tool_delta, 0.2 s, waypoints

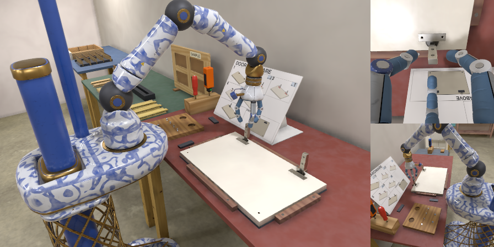R 219 499 1029, -9 99 -4, 2 5 100, 52, tips 0 -35 150, 29 17 150, -30 17 150. Base. Camera 610, -3 43 90, 100 8 0

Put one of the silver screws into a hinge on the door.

R500500500500500500585t500457498i541523497m459524497 B500500500
